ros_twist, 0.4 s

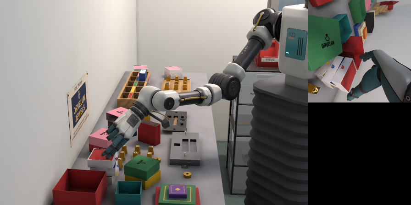R 743 -213 124, 53 -48 -70, 67 74 -1, 96, tips 15 -12 123, 23 106 124, 6 106 125, -10 40 66, -22 39 60. Base. Camera 1356 904 738, -55 -77 -34, -81 58 0

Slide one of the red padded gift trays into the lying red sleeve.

twist: {linear: {x: 0.001, y: -0.010, z: -0.078}, angular: {x: -0.01, y: -0.02, z: -0.01}}
gripper: {position: 0.096}
thumb: {thumb_x: 0.000, thumb_y: 0.000, thumb_z: 0.000}
index: {index_x: 0.000, index_y: 0.000, index_z: 0.000}
middle: {middle_x: 0.000, middle_y: 0.000, middle_z: 0.000}
ring: {ring_x: 0.000, ring_y: 0.000, ring_z: 0.000}
little: {little_x: 0.000, little_y: 0.000, little_z: 0.000}
cmd_vel: {linear: {x: 0.000, y: 0.000}, angular: {z: 0.000}}
